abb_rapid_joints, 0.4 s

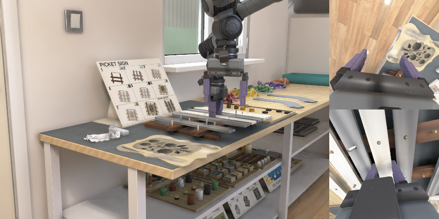R joints 67 32 -112 102 -60 -26 2, 349 -148 46, 0 0 -100, 43 90 0, 42. L joints 93 68 -125 135 -65 -21 51, 278 306 182, 0 0 -100, 98 -18 0, 94. Torso joints 593. Base. Camera 195 1368 354, 24 -95 -19, -97 -24 0
T_ROB_R: MoveAbsJ [67.2,31.8,-111.6,102.0,-60.2,-25.7,2.4], vmax, fine, tool0;
T_ROB_R: g_MoveTo 42.0;
T_ROB_L: MoveAbsJ [93.4,68.1,-124.9,134.6,-65.4,-20.7,51.5], vmax, fine, tool0;
T_ROB_L: g_MoveTo 94.0;
Set_torso [593.4];
Set_base [0.0,0.0,0.0];

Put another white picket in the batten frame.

T_ROB_R: g_MoveTo 57.0;
Set_base [0.1,0.1,0.0];
